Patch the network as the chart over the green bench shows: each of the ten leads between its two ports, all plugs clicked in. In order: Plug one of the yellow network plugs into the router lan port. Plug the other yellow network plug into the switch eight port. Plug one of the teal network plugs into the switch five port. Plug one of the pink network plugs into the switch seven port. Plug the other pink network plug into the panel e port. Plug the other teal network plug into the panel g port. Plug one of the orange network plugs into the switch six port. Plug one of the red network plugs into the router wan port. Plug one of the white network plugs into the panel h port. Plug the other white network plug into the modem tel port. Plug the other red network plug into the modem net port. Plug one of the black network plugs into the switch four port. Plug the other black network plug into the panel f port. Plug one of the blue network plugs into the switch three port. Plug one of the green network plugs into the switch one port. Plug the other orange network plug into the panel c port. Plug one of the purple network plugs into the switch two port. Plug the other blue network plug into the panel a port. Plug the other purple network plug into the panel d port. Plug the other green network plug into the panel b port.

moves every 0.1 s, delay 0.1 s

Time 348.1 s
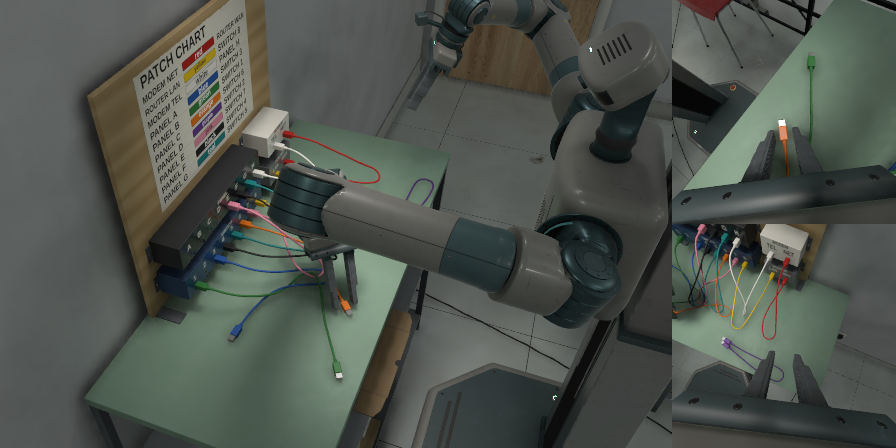C542 R554701578463593503510501599034e642667625 L513761467515591461407499463032e495651424

hold
L501500499500500500468
hold
hold
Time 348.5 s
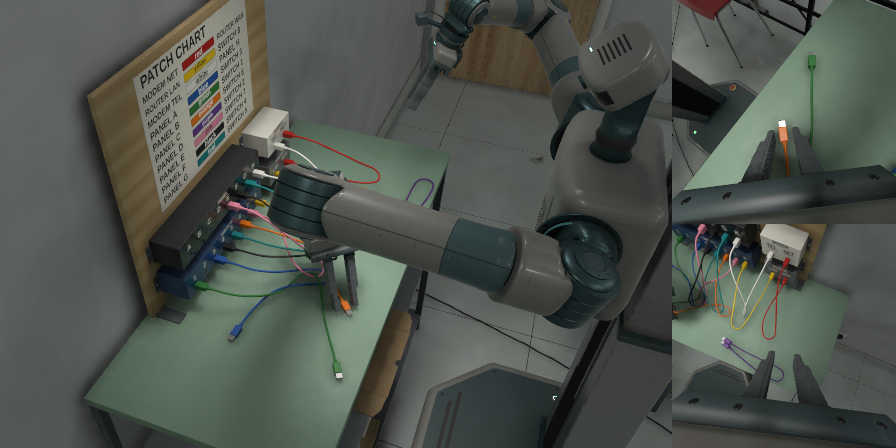C542 R554701578463593503510501599034e642667625 L513762467515591461407499463014e495651424

hold
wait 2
L499495501
L498489503
L497479508
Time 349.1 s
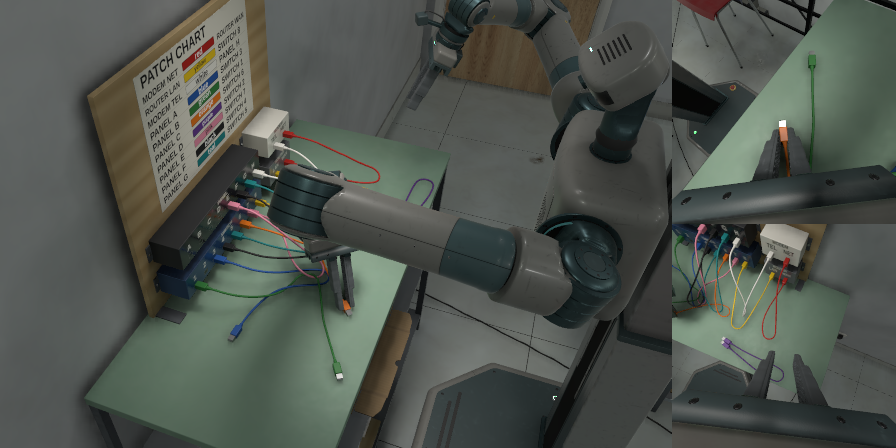C542 R554701578463593503510501599034e642667625 L513761467515591461407499463014e495650424

L496471511
L495464514
L494460516
L493458516e508479507
